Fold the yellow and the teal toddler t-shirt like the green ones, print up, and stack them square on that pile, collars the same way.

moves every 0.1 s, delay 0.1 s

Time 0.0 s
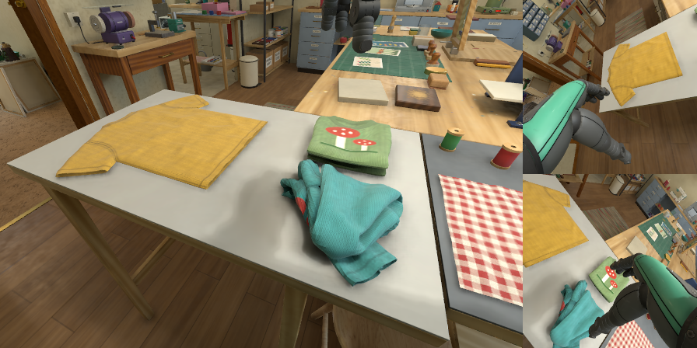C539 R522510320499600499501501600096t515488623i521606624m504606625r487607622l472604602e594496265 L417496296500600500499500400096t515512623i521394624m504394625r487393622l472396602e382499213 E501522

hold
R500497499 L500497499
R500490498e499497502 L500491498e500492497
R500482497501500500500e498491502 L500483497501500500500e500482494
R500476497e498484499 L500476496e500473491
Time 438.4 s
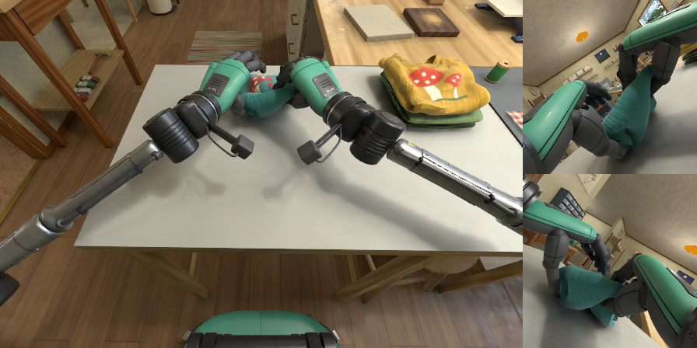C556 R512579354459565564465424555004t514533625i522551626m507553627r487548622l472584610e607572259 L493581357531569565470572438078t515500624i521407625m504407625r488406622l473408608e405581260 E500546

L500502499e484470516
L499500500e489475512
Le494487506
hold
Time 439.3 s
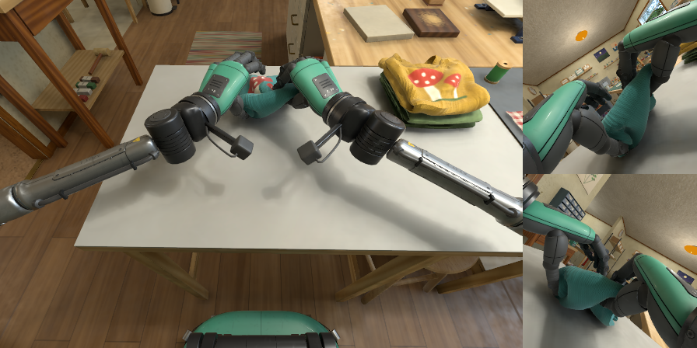C556 R512579354459565564465424554004t514533625i522551626m507553627r487548622l472584610e607572259 L493581357531570565470572437078t515500625i521407625m504407625r488406622l473408608e398569267 E500546

R500503499499500499500 L497500491499501500500
R500504500 L496499489499502500500
R500506500499500499500 L495500487
R500507499498500499500 L494500486499502501500
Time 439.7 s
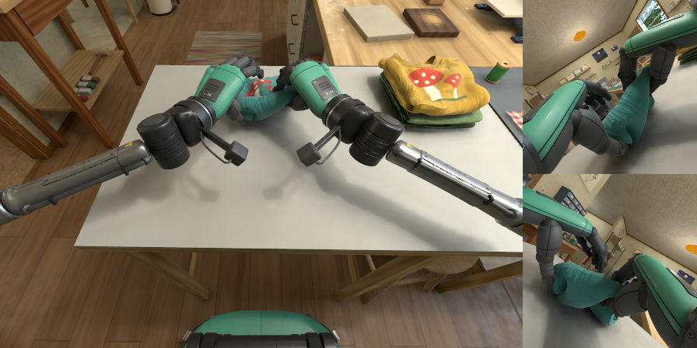C556 R512581354460566564465425555004t514533625i522551626m507553627r487548622l472584610e607572259 L492581354532570564469571437078t515500625i521407625m504407625r488406622l473408608e396568265 E500546

R500507499498500499500 L493500486499502501500
R500507499498500498500 L493499486499502501500
R499509499498500498500 L493500486499502500500
R500508500498500498500 L493500486
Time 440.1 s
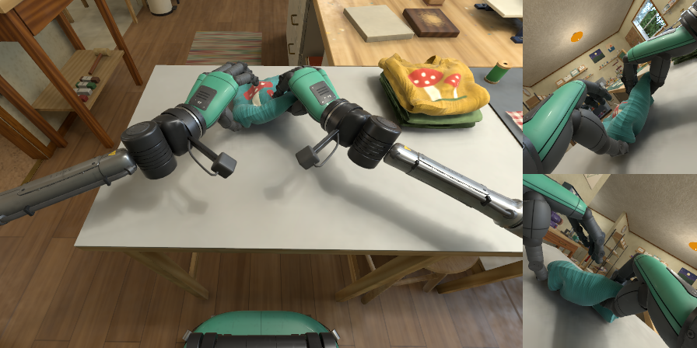C556 R512584354461568562463427557004t514533625i522551626m507553627r487548622l472584610e607572259 L489581348533571562466570437078t515500625i521407625m504407625r488406622l473408608e392566261 E500546

R500508500498500499500 L492501487499501500500
R500506500498500499500 L493500489499502500500
R500506499 L494500492
R500504499 L496500494
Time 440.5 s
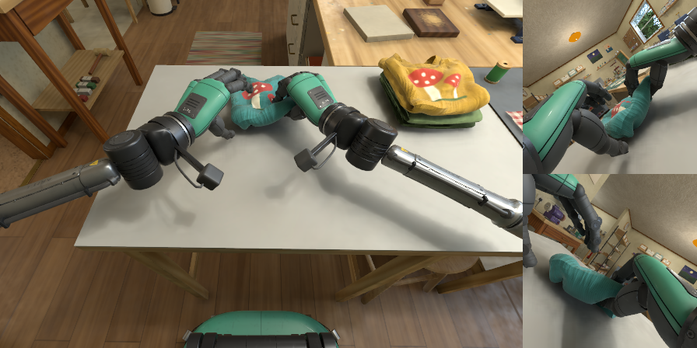C556 R512587354462570560462429559004t514533625i522551626m507553627r487548622l472584610e607572260 L486582343535572560465570437078t515500625i521407625m504407625r488406622l473408608e388564257 E500546

L498500496
hold
hold
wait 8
R500499500 L501499498
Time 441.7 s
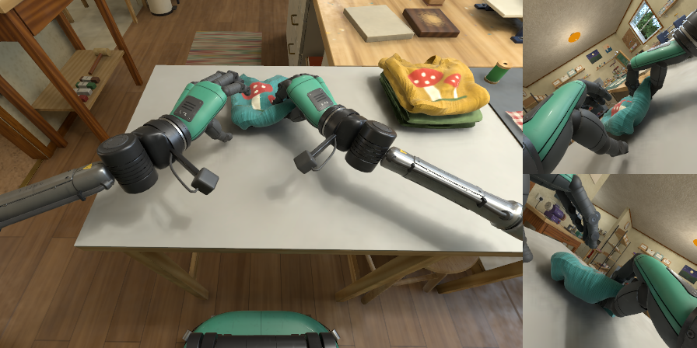C556 R512588353462571560462429559004t514533625i522551626m507553627r487548622l472584610e607572259 L486582342535572560465570437078t515500625i521407625m504407625r488406622l473408608e387563255 E500546

R500497500 L502499496500499500500
R500494500501500501500 L504500493500498500500
R500492501502500501500 L505500491501497500500
R500491501502500501500 L506500489501497500500e502504500
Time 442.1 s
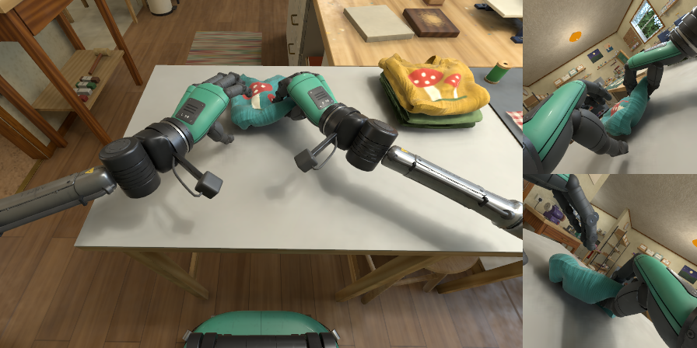C556 R512587353462570560463428559004t514533625i522551626m507553627r487548622l472584610e607572259 L487582340534572561466570437078t515500625i521407625m504407625r488406622l473408608e387564255 E500546

R500489500502500501500 L506499488501497500500
R500489500502500502500 L507499488501497500500
R500490500503500502500 L507500487501497499500
R500490500 L506500488501497499500
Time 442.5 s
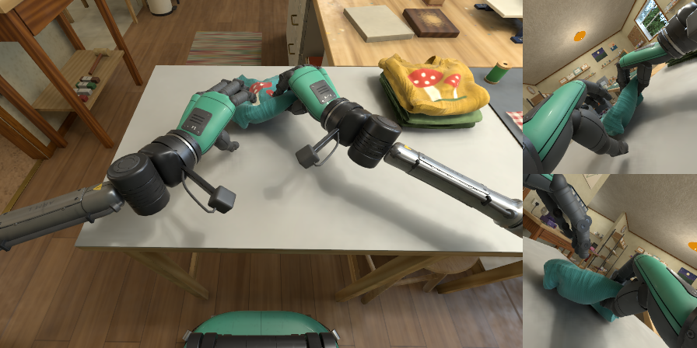C556 R512583354460567562464426557004t514533625i522551626m507553627r487548622l472584610e607572259 L489582335531571564469571437078t515500625i521407625m504407625r488406622l473408608e388566255 E500546

R500491500502500501500 L505499490501497499500
R500492501 L504499492
R500495500501500501500 L503499494500498500500
hold
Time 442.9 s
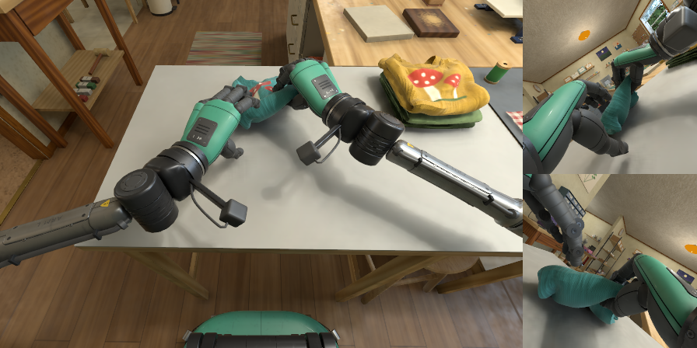C556 R512579354459565564465424555004t514533625i522551626m507553627r487548622l472584610e607573259 L491582331530570565472572436078t515500625i521407625m504407625r488406622l473408608e390569254 E500546

R500500500501500500500
R500499500
hold
hold
hold
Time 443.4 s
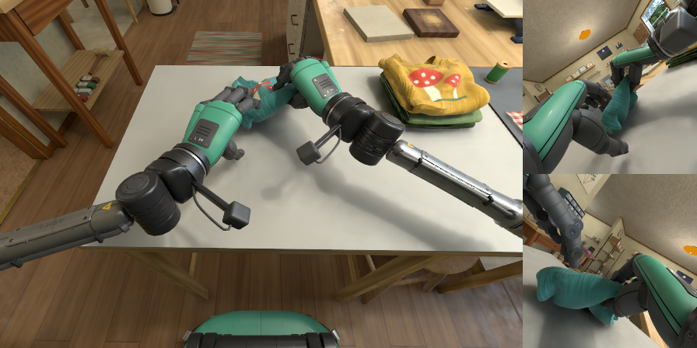C556 R512579354459564565465424554004t514533625i522551626m507553627r487548622l472584610e607573259 L492581331529570565472572436078t515500625i521407625m504407625r488406622l473408608e391570254 E500546

Lt500493500i499499501m500492500r500491500l499493497
Lt500478500i501487498m500482498r499483497l500492497
Lt499468500i502482495m500482497r498482496l499494497
Lt499472500i503482495m500482496r497483494l497495497
Lt500480499i502483493m500482494r498483492l496493496
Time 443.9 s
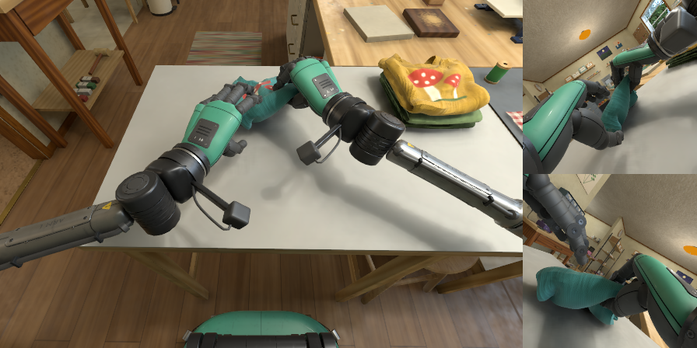C556 R512579354459564565465424554004t514533625i522551626m507553627r487548622l472584610e607573259 L492581331529570566472572436070t515476625i522393623m504390623r486389619l472402605e391570254 E500546

Li502484492m500482493r498483491l496490494
Li501490494m500486494r499485491l497489493
Li501490493m500490496r499490494l497490493
Li501492494m500493498r499493495l497490492
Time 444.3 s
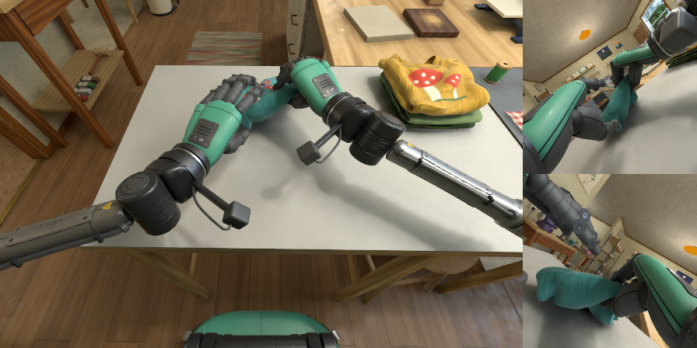C556 R512579354459564565465424554004t514533625i522551626m507553627r487548622l472584610e607573259 L492581331529570566472572436075t515462624i524375615m504370616r484369609l467390598e391570254 E500546

Li501490492m500494498r499495497l497492493
Li501491491m500494497r500495497l498494493
Li500493493m500494497r500496497
Lt500499499i500496496m500494497l499497497
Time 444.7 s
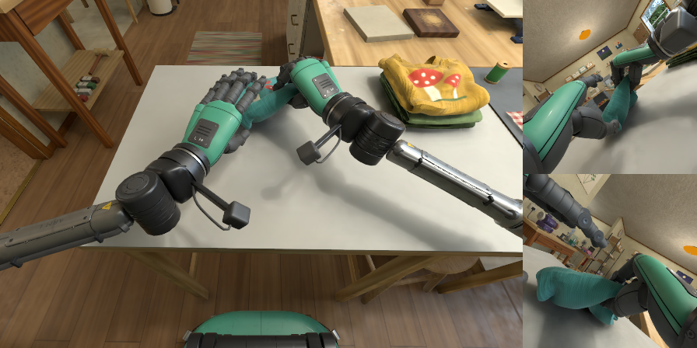C556 R512579354459564565465424554004t514533625i522551626m507553627r487548622l472584610e607573259 L492581331529570566472572436084t515462624i526364605m504361613r483362604l464381591e391570254 E500546

Lt500498499m500495498r500499499l498496496
Lt500499500m500495497
Lt500501500l500499499
Lt500502501l501501501
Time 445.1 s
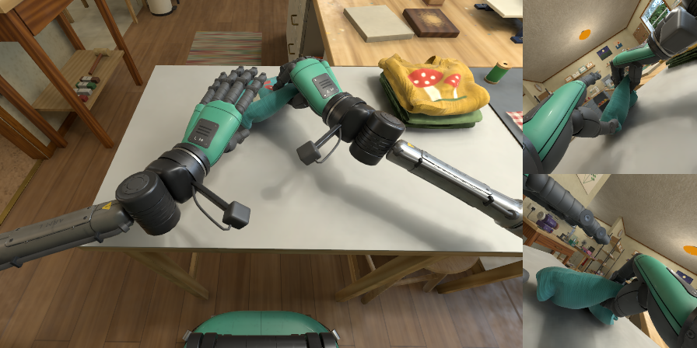C556 R512579354459564565465424554004t514533625i522551626m507553627r487548622l472584610e607573259 L492581331529570565472572436088t515461624i525362603m504354609r483360603l463378587e391570254 E500546

Lt499505501
Lt499508503
Lt498510503
R500499500499500500500 L500501499t499509502
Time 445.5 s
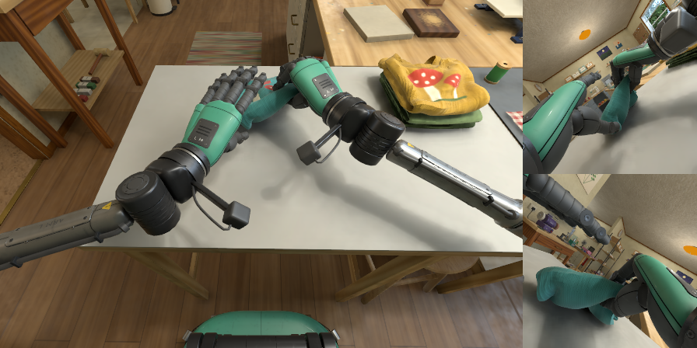C556 R512579354459564565465424554004t514533625i522551626m507553627r487548622l472584610e607573259 L492581331529570565472572436095t514468626i525362603m504353609r483360603l464379588e391570254 E500546

R500499500497500500500 L499502499500501500500t499505501
R500498501495500500500 L498503499
R500498501493499500500 L497503500
R500497502492499500500 L497504500499501500500t500498500
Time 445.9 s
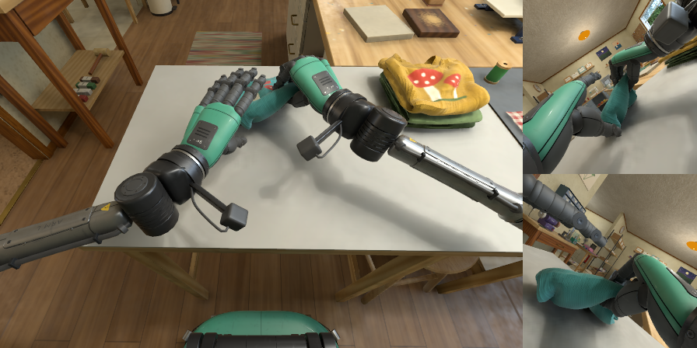C556 R512579354459567562466426558004t514533625i522551626m507553627r487548622l472584610e608571260 L491582330530570565472572436096t513474628i525362603m504353609r483360603l464379588e390570253 E500546

R501497502491500500500 L497505500t500498499
R500497501491500499500 L497505499499501501500
R500497501491500499500 L497505499500502501500
R500496502491500500500 L497505499t500501500
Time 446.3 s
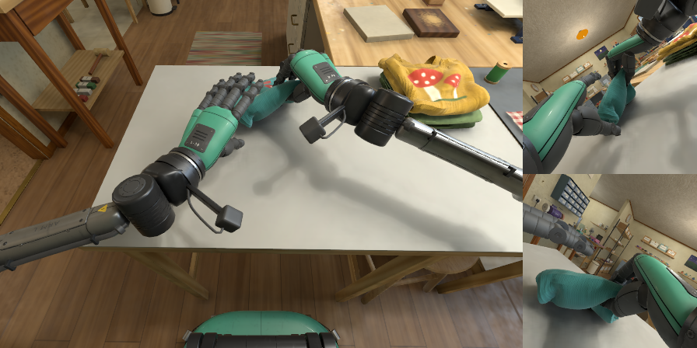C556 R512578355459575553465434567004t514533625i521551626m507553627r487548622l472584610e609564264 L490585330530571564470571436096t513472627i525362603m504353609r483360603l464379588e389569252 E500546

R501497502490500500500 L497506500499501500500t500502501
R501497502490500500500 L497506500499501500500
R501497502491500500500 L497505500t500501500
R500497501491500500500 L496505499499501500500t500498499
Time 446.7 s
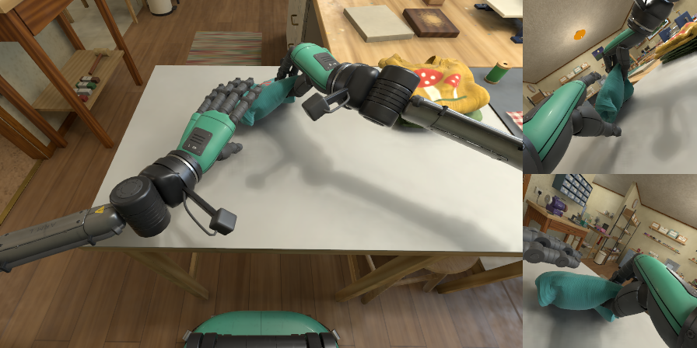C556 R512577355459581542466444575004t514533625i521551626m507553627r487548622l472584610e610559268 L489587330531571563469570436096t513474628i525362603m504353609r483360603l464379588e388568251 E500546

R500497501491500499500e500484509 L497505499499502500500
R500497501491500499500 L497505499t500499500
R500497502492500500500 L497504500500501501500t500501500
R500498501493499500500 L498503500t500510501
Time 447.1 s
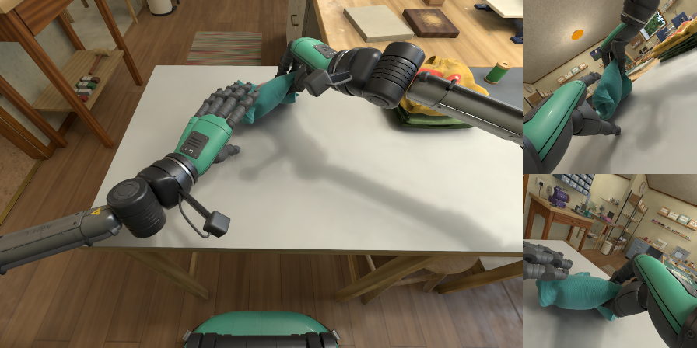C556 R512576356460586532466453582004t514533625i521551626m507553627r487548622l472584610e610553272 L488589330532572562467570436096t513471627i525362603m504353609r483360603l464379588e387567249 E500546

R500498501495499500500 L498504500t500509500
Lt500509500
L499504500499500500500t500510500
L500503500t499510500
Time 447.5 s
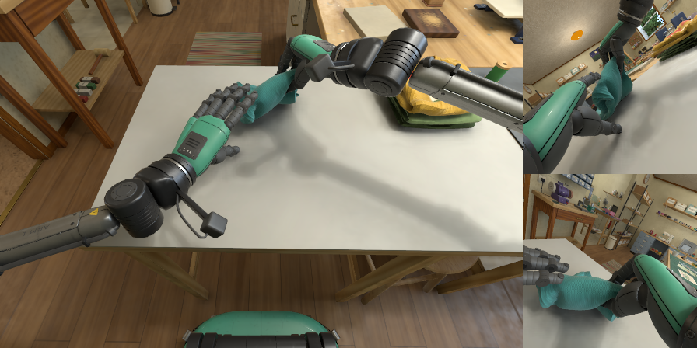C556 R512576356459587527465458584004t514533625i521551626m507553627r487548622l472584610e609551273 L487589330532572562467570436096t515470627i525362603m504353609r483360603l464379588e386567249 E500546

Lt497510500
Lt498510500
L501503500500499500500t497510500
L502502501500498500500t496510500
L504502501499496500500
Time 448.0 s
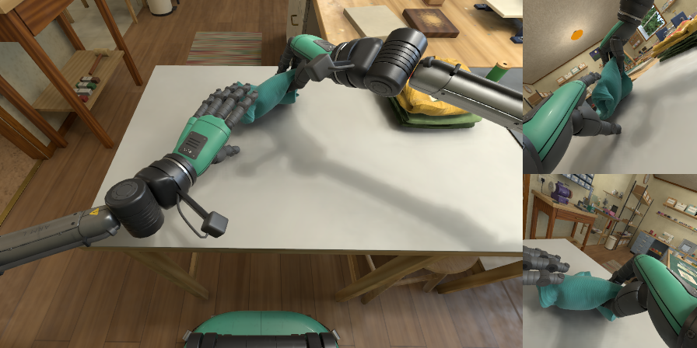C556 R512576356459587527465458584004t514533625i521551626m507553627r487548622l472584610e609551273 L487589330532572562467570436096t514470627i525362603m504353609r483360603l464379588e386567249 E500546

L506502502499494500500t496509500
L507502503500492500500t496508500
L508502504500492500500t497507500e515515510
L509503505500491500500t497506500
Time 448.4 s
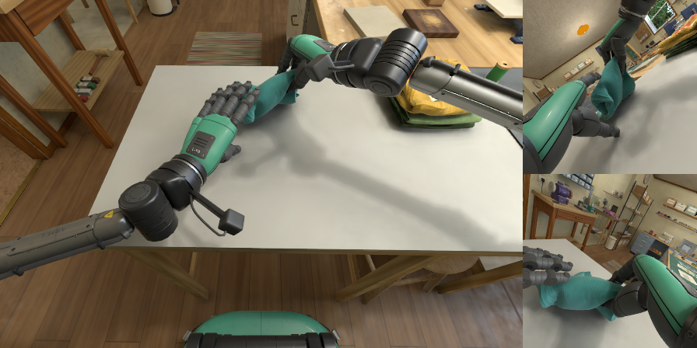C556 R512576356459587527465458584004t514533625i521551626m507553627r487548622l472584610e609551273 L489589331526572564473570433096t510474627i525362603m504353609r483360603l464379588e390571251 E500546

L509503505500491500500
L509503506500492500500t499505500
L509503507500493500500t500505500
L508503510500493500500
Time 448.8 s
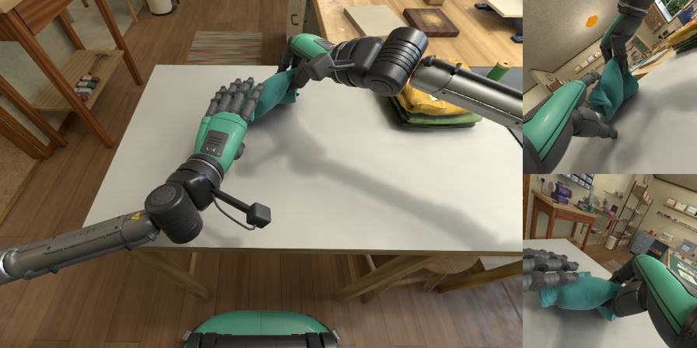C556 R512576356459587527465458584004t514533625i521551626m507553627r487548622l472584610e609551273 L492588333519572567481569431096t506474626i525362603m504353609r483360603l464379588e396577255 E500546

L507503512500493500500t500505500
L505503514500494500500
L505503514500496500500
L503503514500497500500
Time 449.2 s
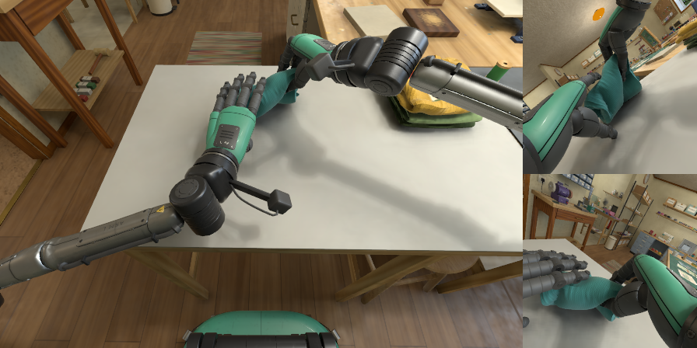C556 R512576356459587527465458584004t514533625i521551626m507553627r487548622l472584610e609551273 L494588337513572568487569429096t505474626i525362603m504353609r483360603l464379588e403581258 E500546

L502503513
L501504513e503497507
L501504514e502496507
L500504514e502498505
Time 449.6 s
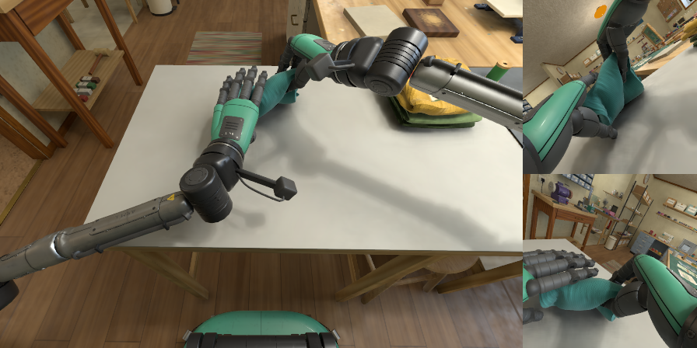C556 R512576356459587527465458584004t514533625i521551626m507553627r487548622l472584610e609551273 L495589342512572568488569429096t505474626i525362603m504353609r483360603l464379588e406582261 E500546

L500504513
L499504510
L499504508
hold
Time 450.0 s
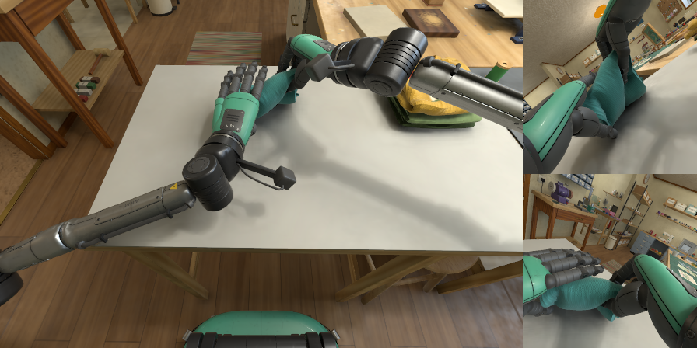C556 R512576356459587527465458584004t514533625i521551626m507553627r487548622l472584610e609551273 L495589346512572568488569429096t506474626i525362603m504353609r483360603l464379588e407581263 E500546

L500504503
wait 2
L500503503
L500502504500501500500
L499501506
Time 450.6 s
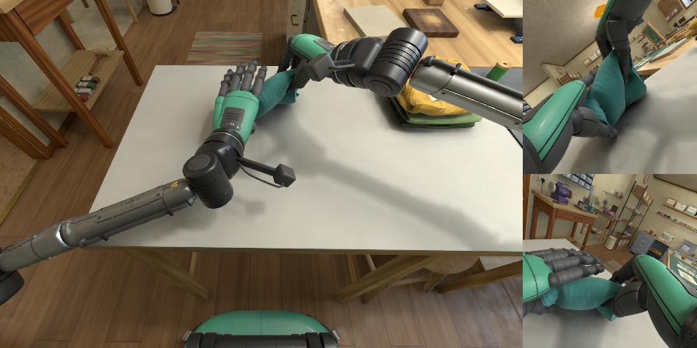C556 R512576356459587527465458584004t514533625i521551626m507553627r487548622l472584610e609551273 L495589347512572568488569429096t506474626i525362603m504353609r483360603l464379588e407581264 E500546

L499499507500501500500t500506500
L498497507500502500500t500507500
R500500500502500500500 L498495506500503500500t500507500
R500500499504500500500 L496494505501504500500t501506500
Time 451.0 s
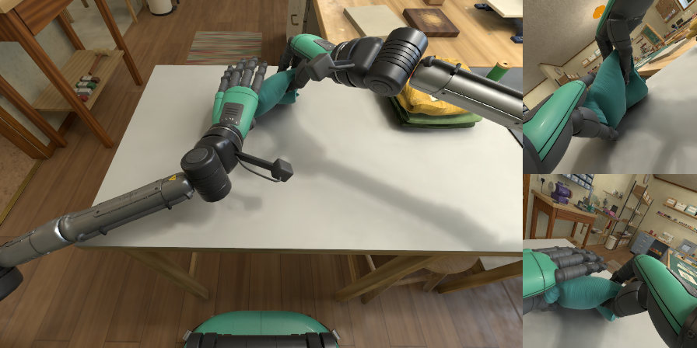C556 R512576356459587527465458584004t514533625i521551626m507553627r487548622l472584610e609551273 L494588349513572568487569429096t506479626i525362603m504353609r483360603l464379588e407580264 E500546

R500501499505500500500 L496493504501505500500t501505500
R500501498506500500500 L495493504501505500500t502503500
R500502498506500500500 L495493504501505500500t502502501
R500502498506500500500 L495493503501505500500t502501501
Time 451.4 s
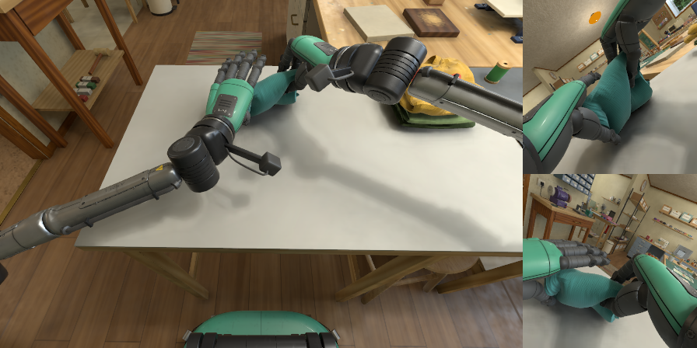C556 R512576356459585533465453581004t514533625i521551626m507553627r487548622l472584610e610553272 L493585351517572568482570431096t507485626i525362603m504353609r483360603l464379588e403577264 E500546

R500502499507500500500 L495493502501505499500
R500501499507500500500 L495493501501505499500
R500502498507500500500 L495493502501505499500
R500502498508500500500 L495494502501505500500
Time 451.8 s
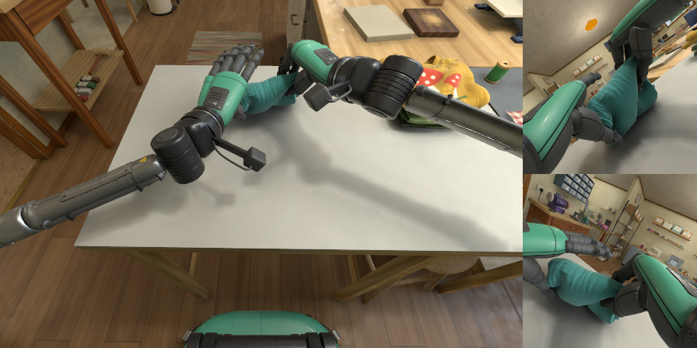C556 R512577355459582540465445576004t514533625i521551626m507553627r487548622l472584610e610556269 L491582352523571567478571433096t509486627i525362603m504353609r483360603l464379588e399574263 E500546

R500503498508500500500 L495495502501505500500
R500502498508500500500 L495495501501504500500
R500502498508500501500 L495495501501504499500
R500502498507500501500 L495495501501504499500
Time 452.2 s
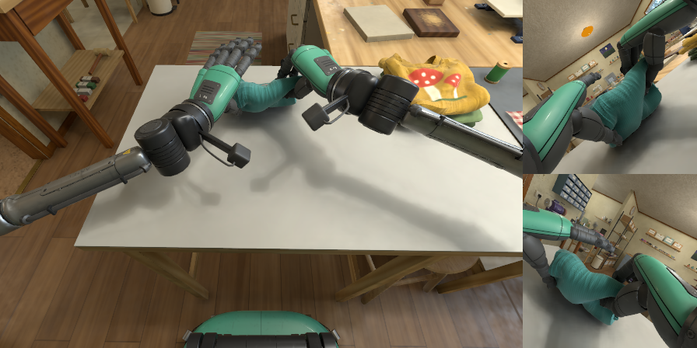C556 R512577355460577549465437570004t514533625i521551626m507553627r487548622l472584610e610560266 L489580353527570567474572436096t509486627i525362603m504353609r483360603l464379588e396570262 E500546

R500503499506500500500e499508494 L496496501501504499500
R500502499505500500500 L497497500500503500500
R500502499504500500500 L498498500500502500500
hold
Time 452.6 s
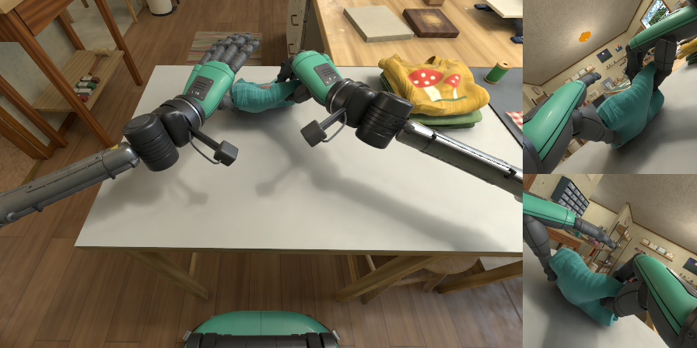C556 R512578355459572556465431564004t514533625i522551626m507553627r487548622l472584610e610564264 L488579353531569566471573438096t509486627i525362603m504353609r483360603l464379588e393568261 E500546

R500499500501500500500
hold
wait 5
L501501499500501500500
L502501499500502500500
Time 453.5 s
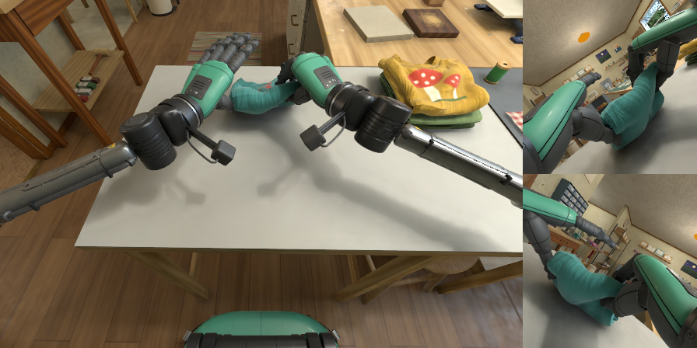C556 R512578355459571557465430562004t514533625i522551626m507553627r487548622l472584610e609566263 L487578353532569566471573438096t509486627i525362603m504353609r483360603l464379588e393568261 E500546

L502502499500502500500
L503502500500502500500
L504503500500503500500
L504502499500503500500
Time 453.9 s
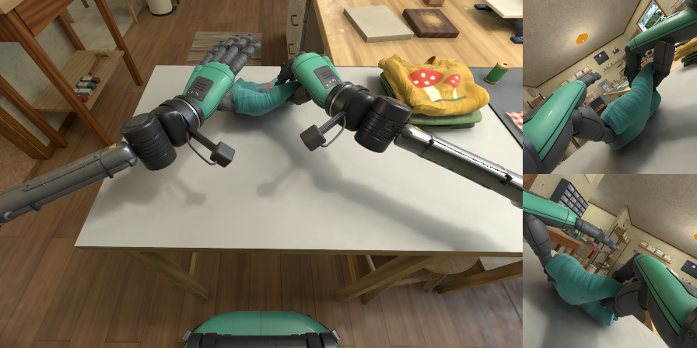C556 R512578355459571557465430562004t514533625i522551626m507553627r487548622l472584610e609566263 L488579353533569565469573439096t509486627i525362603m504353609r483360603l464379588e393568261 E500546

L503502499500503500500
L502501499
L501501500
hold
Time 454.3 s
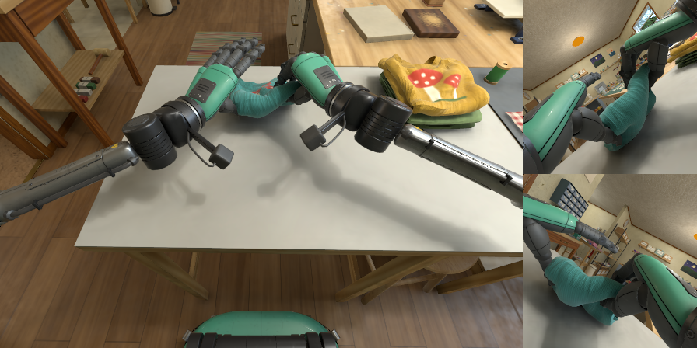C556 R512578355459571557465430562004t514533625i522551626m507553627r487548622l472584610e609566263 L490580353536569563466573440096t509486627i525362603m504353609r483360603l464379588e393568261 E500546

hold
hold
Li498507507m500513509r502514511l504506507
L500500499500501500500i498506506m500516512r503515512l505504505
Li497515511m499517511r502516511l502505505
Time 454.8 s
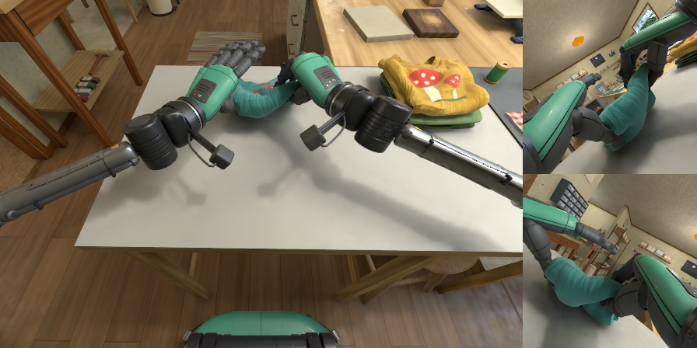C556 R512578355459571557465430562004t514533625i522551626m507553627r487548622l472584610e609566263 L490580353536569563466573440096t509486627i525364606m504359613r484367608l466382591e393568261 E500546

Li499515511m499518509r500517509l501510508
Li501516510m499518508r498518508l501513509
Li501517509m499519507r499518507l502513509
Li500517507m500519505r500518505l503514507
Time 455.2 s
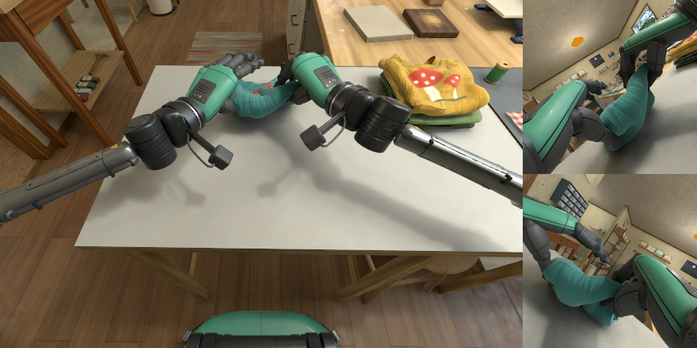C556 R512578355459571557465430562004t514533625i522551626m507553627r487548622l472584610e609566263 L490581353536569563466573440089t509486627i524383619m503382626r484388621l469396603e393568261 E500546

Li499518506m500519504r501518504l503513505
Li499518504m501519502r501518502
Li499518503m501519501r502518501
Li499518502m501519500r502518500
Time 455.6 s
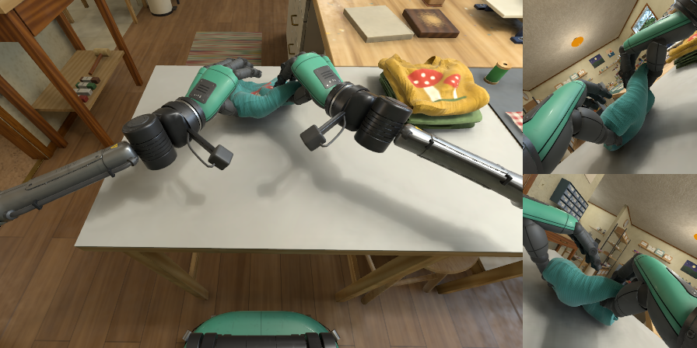C556 R512578355459571557465430562004t514533625i522551626m507553627r487548622l472584610e609566263 L490581353536569563466573440066t509486627i523406627m503406630r485411625l472410609e393568261 E500546

Li499518500m500519498r502515498
Lt506519497i499494498m500515495r501492498l500505500
L500500500t506517497i499488497m500515495r500487497l500507500
L500501500t505514497i499491498m500513497r500492498l500506500
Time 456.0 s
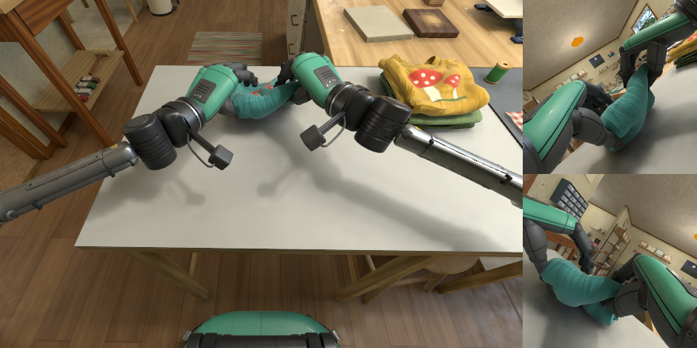C556 R512578355459571557465430562004t514533625i522551626m507553627r487548622l472584610e609566263 L490581353536569563466573440057t512494627i522417627m504428627r488420624l472414609e393568261 E500546

Lt501503498i500499499m500507499r500503498l500506500
L499501500t500497500i500504500m500505500r500504499l500507500
L499501500t500495500i500505500m500505500r500505500
L499502499t500494500r500505500l500506500
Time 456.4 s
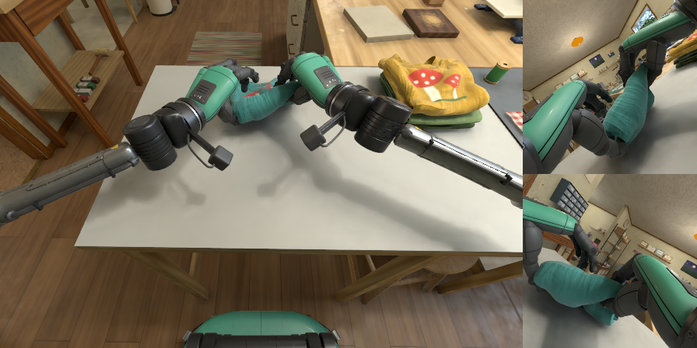C556 R512578355459571557465430562004t514533625i522551626m507553627r487548622l472584610e609566263 L490581353537569563466573440060t515501624i521413625m504438625r487418621l472422609e393568261 E500546

L499502499i500505500m500505500r500505500l500506500
Lt500495500i500505500m500505500r500505500l500506500
L499501500t500494500i500505500m500505500r500505500l500506500
L499502500t500494500i500505500m500506500r500505500l501505500
